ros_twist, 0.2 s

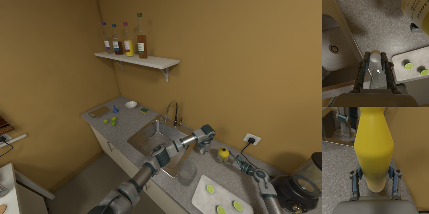R 674 -129 1031, 44 85 -29, 86 -30 42, 58. L 623 2 1044, 8 -4 -100, -48 -88 0, 28. Base. Camera 74 40 1754, 72 40 -57, 48 -88 0

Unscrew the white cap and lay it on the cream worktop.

right_twist: {linear: {x: 0.000, y: 0.000, z: 0.000}, angular: {x: 0.00, y: 0.00, z: 0.00}}
right_gripper: {position: 0.044}
left_twist: {linear: {x: 0.003, y: 0.039, z: -0.200}, angular: {x: 0.17, y: 0.22, z: -0.57}}
left_gripper: {position: 0.000}
cmd_vel: {linear: {x: 0.000, y: 0.000}, angular: {z: 0.00}}
